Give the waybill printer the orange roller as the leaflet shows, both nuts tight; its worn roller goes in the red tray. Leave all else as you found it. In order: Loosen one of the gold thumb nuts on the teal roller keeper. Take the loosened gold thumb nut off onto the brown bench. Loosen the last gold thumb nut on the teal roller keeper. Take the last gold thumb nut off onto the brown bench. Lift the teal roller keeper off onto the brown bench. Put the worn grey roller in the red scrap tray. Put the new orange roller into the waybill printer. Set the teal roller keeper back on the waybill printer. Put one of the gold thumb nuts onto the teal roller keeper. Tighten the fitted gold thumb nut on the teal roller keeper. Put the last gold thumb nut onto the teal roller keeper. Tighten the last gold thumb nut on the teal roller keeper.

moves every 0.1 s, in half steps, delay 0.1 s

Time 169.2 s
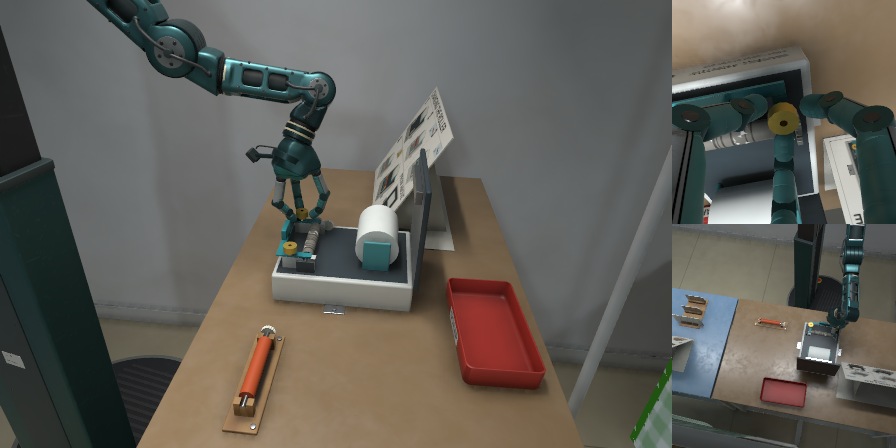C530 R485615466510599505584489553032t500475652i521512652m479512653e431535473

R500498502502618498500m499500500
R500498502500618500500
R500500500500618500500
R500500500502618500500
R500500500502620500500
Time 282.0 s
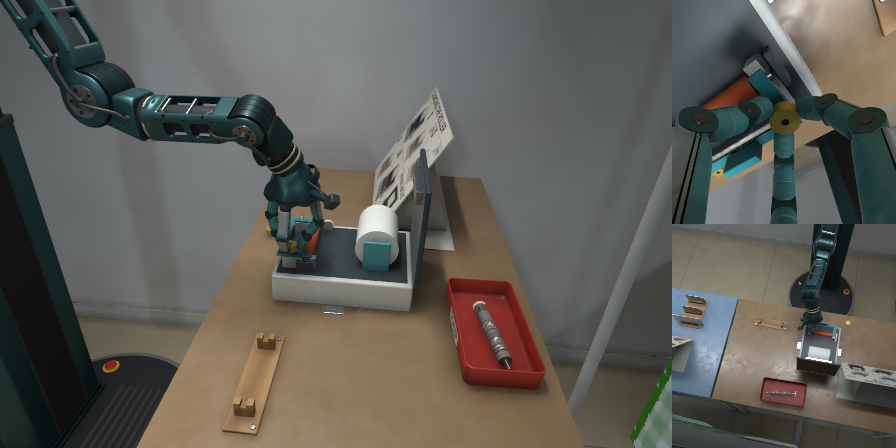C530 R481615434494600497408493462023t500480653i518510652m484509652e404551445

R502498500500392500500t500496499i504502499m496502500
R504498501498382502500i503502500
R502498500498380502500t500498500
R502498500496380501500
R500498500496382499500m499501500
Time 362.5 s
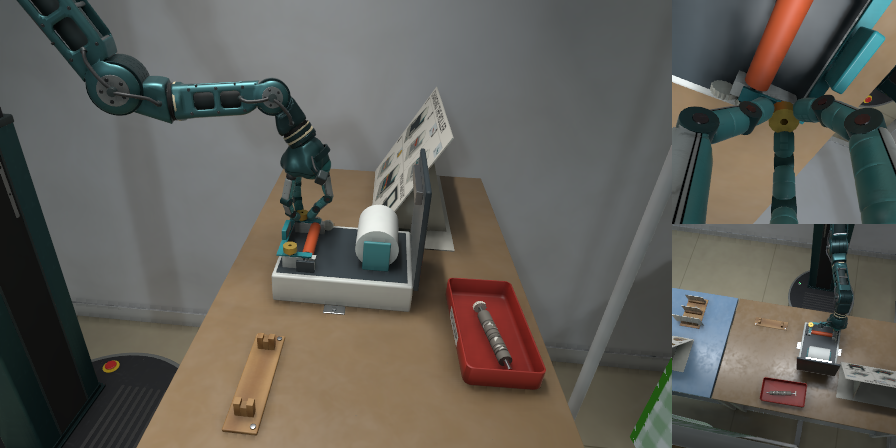C530 R485615466493600501402492517019t500482652i515509652m484509652e407550459

R498498502502584502500t500515493i483490490m518490489
R498500502500608502500t500517492i481490489m521488487
R500498502500620502500t500519490i480489487m523487485
R500500500500622502500t500521489i479488486m523487485
R498500498502622502500i478488486
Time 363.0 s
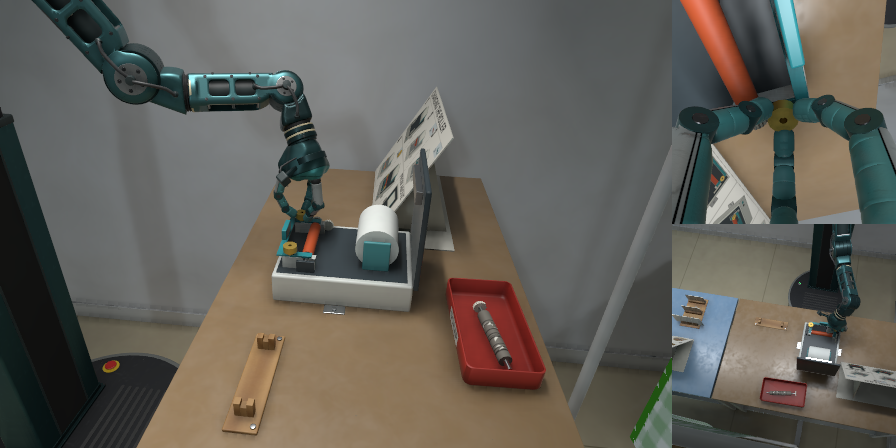C530 R485615466495600508446491583019t500481652i515509651m485508651e413546463

R498498500504624502500i477487485
R500498502504624501500
R498500500504622502500i478488487m524487485
R496500503504622501500
R500498502504622499500t500518491i477488486m524487485
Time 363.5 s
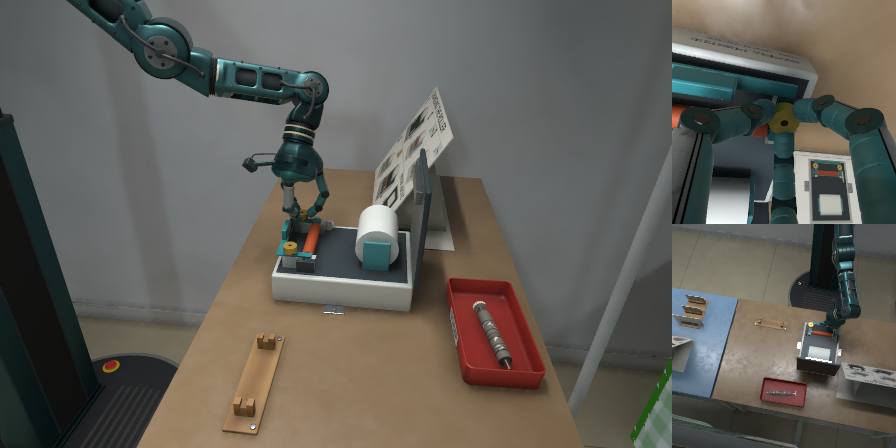C530 R484615466506599511547488588018t500484651i515508651m483510652e427536465

R502498502502622498500
R499500504504622501500i477488485m526487483
R501500504502624500500i476488484m525487484
R504498501502624500500i477489485m526487484
R504498501502624500500i477489486m527487483
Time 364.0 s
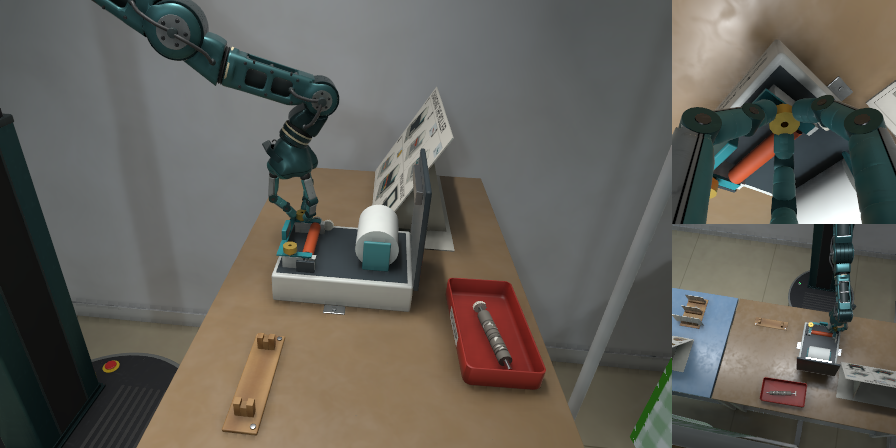C530 R485615467514599500599486502019t500483651i515508651m483510652e435527461

R504500502502624500500i477489486m526487483
R506500503502624500500i476489486m525488484
R502500498504624502500i476489486m526488484
R502500498506624501500i476489485m527487483
R506500499504624499500i475489485m524489485
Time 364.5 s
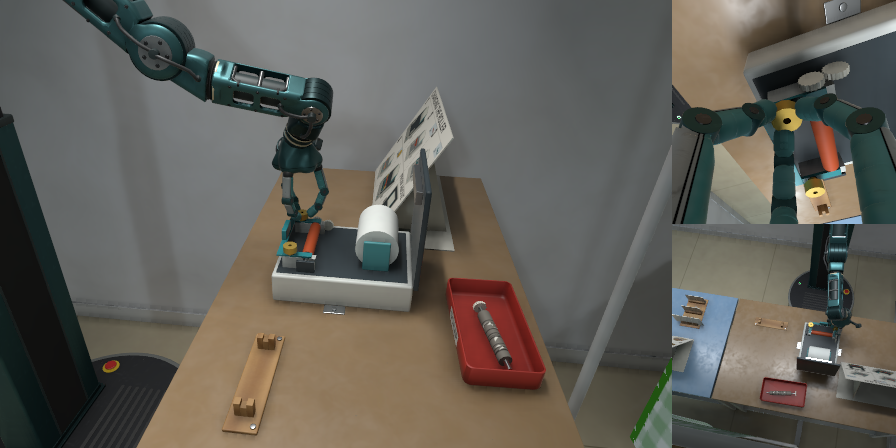C530 R484615467504599490550489414018t500484651i517510652m486508651e429534456

R506500499504622499500i473489484m524490485
R502502498504624499500i473488483m525489484
R502502498502624496500i474489484m525490484
R502500496501620496500i474490485m524491486
R501500496500602498500i474489485m524491486
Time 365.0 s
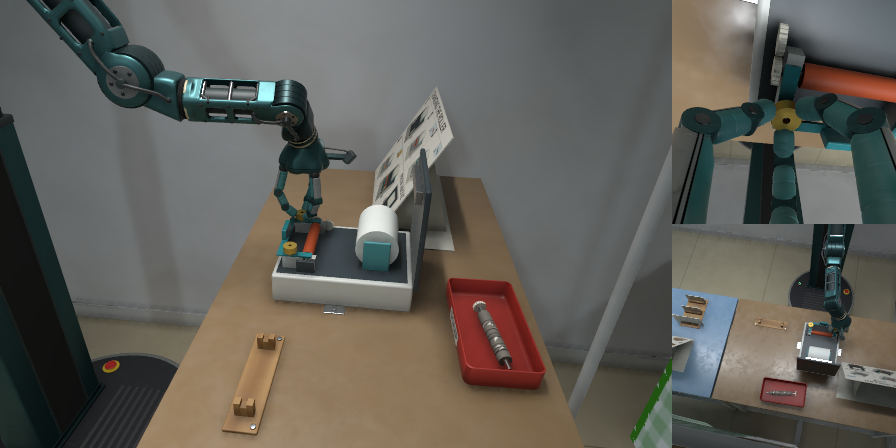C530 R485615466494600494440491420019t500483652i516509652m485509651e412547455

R500500500500578498500i474490484m526490485
R502500500498546498500t500519490i474490484m525491485
R500502498i475490485m524492486
Ri474490485m524492486
Ri474489485m524493486
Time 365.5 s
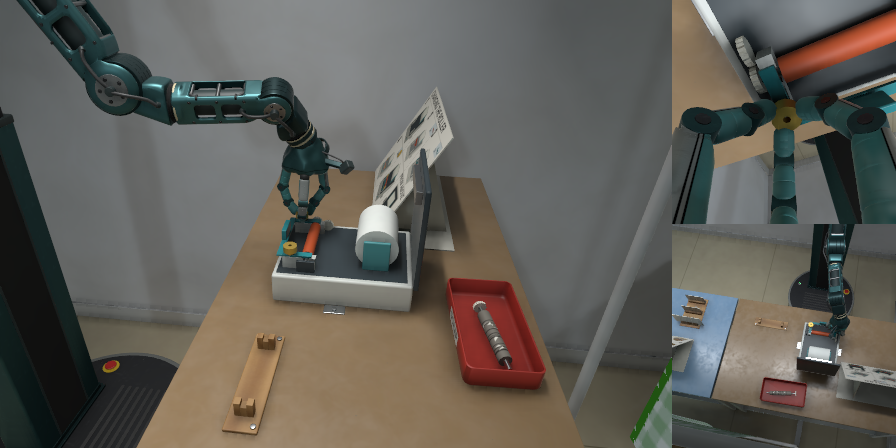C530 R485615467493600496416492446018t500484651i517510652m486508651e408549456

Rt500513493i479492489m518493490
Rt500505498i493497497m507498497
R501500496t500499500i501500500m499500500
Rt500499500
R501500496t500498500i501501500m498501500
Rt500498500i502501500
Rt500494500i505503500m495503500
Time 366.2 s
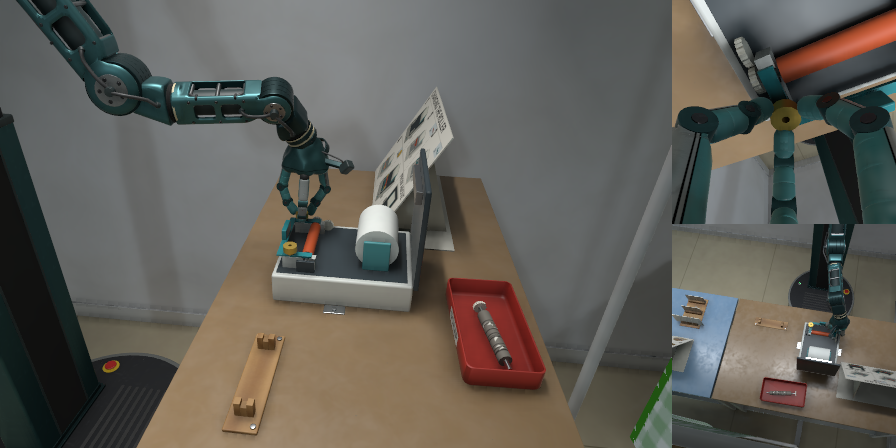C530 R485615467493600496416492447023t500481652i519511652m484509651e408549456

Rt500487500i509505500m488507500
Rt500482500i513508500m483510501
Rt500481500i516509500m482510501
Rt500483500i517510500m483510501
Rt500487500i513507500m487507500
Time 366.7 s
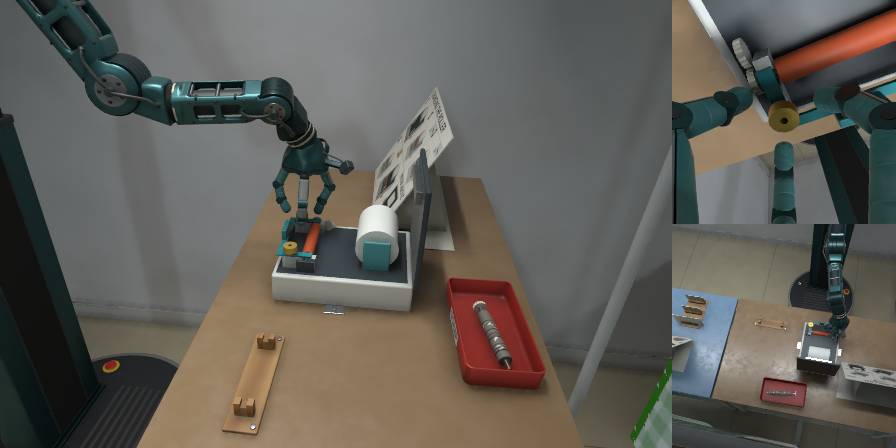C530 R485615466493600496416492447062t500460652i534520653m466519652e408549456

Rt500492500
hold
hold
hold
R500496500
R498480500500500498500
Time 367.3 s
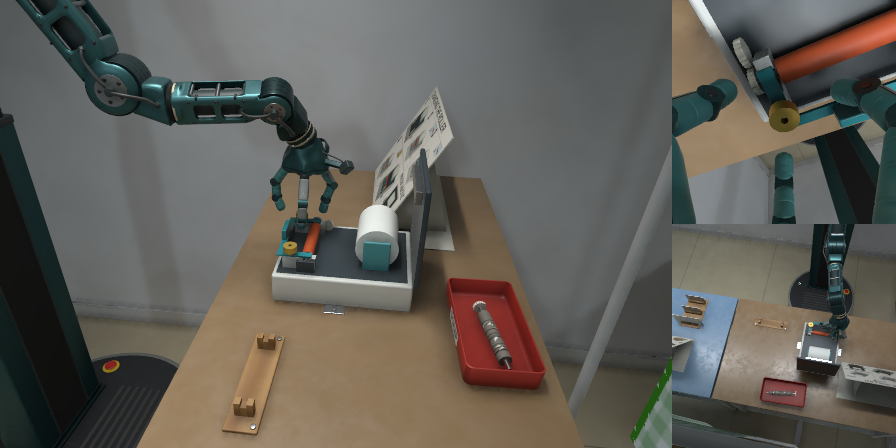C530 R485615467493600496416492447084t500450652i544525652m456525652e408549456

R495458495501496494500
R483436488503490480500
R471420478503482464500
R457418472500476450500
R452420468497472443500
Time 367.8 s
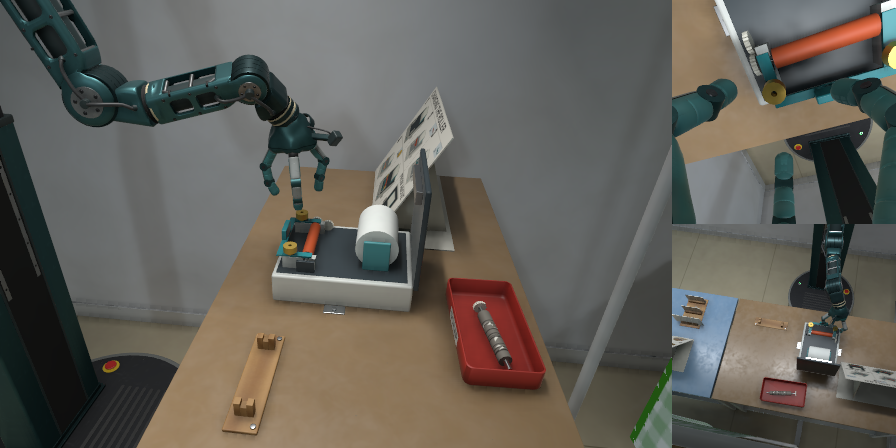C530 R481599463517599498423512438084t500449652i544525652m456525652e392556454

R452424468493470441500
R456426468491472440500
R458428468485474442500
R460432469483476443500
R465442473482480451500
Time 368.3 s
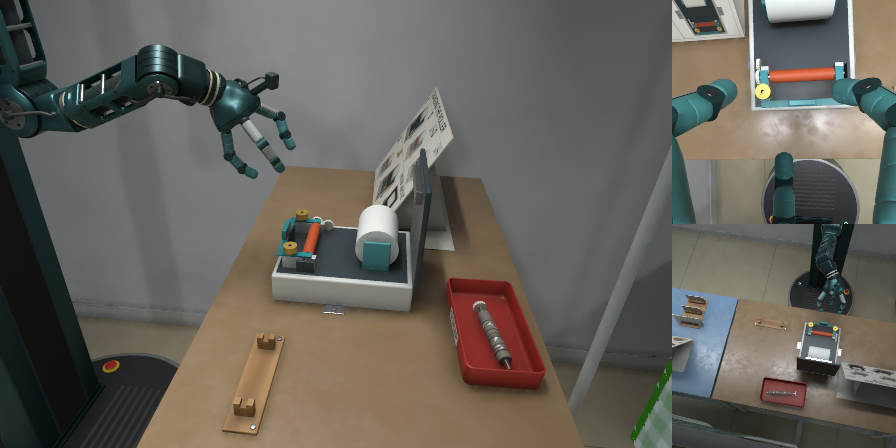C530 R471581456560580499450536421084t500449652i544525652m456525652e368560454

R472456478485486462500
R485474488491494479500
R497490496497498492500
hold
hold
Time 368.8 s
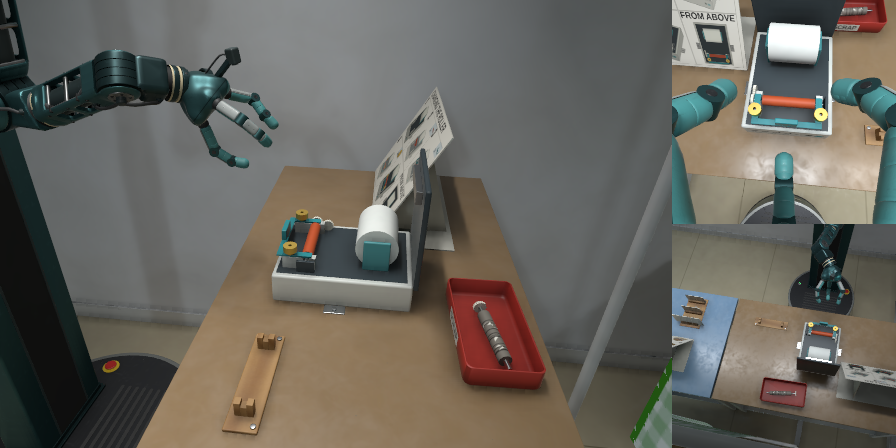C530 R467572452577564499466539414084t500449652i544525652m456525652e356559458

hold
hold
hold
hold
hold
hold
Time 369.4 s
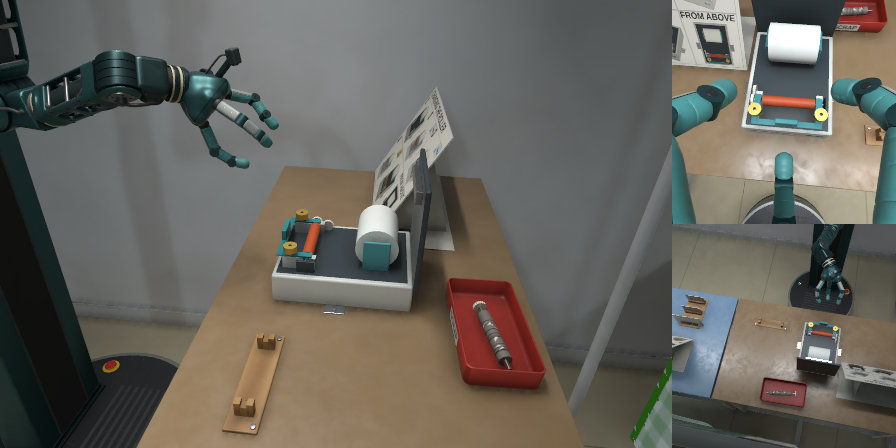C530 R467572452577564499466539414084t500449652i544525652m456525652e356559458

hold
hold
hold
hold
hold
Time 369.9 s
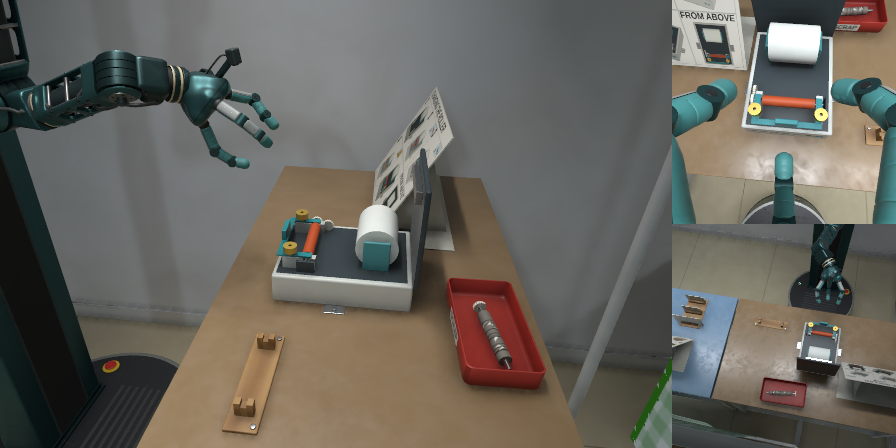C530 R467572452577564499466539414084t500449652i544525652m456525652e356559458

hold
hold
hold
hold
hold
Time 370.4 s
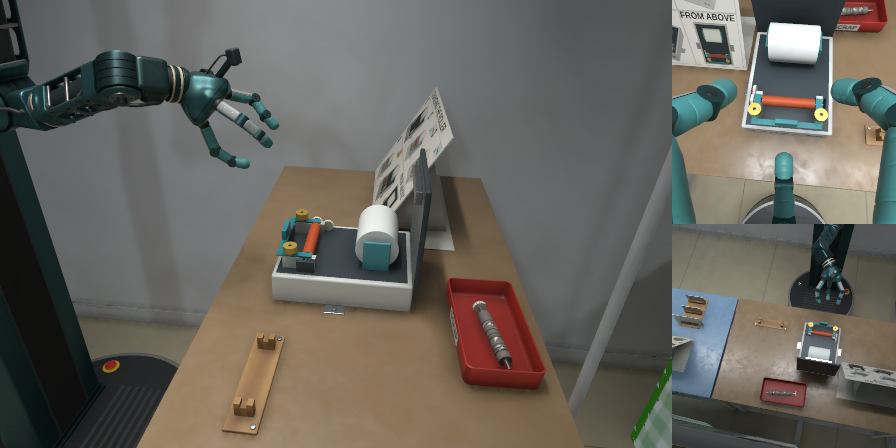C530 R467572452576564499466539414084t500449652i544525652m456525652e356559458

done
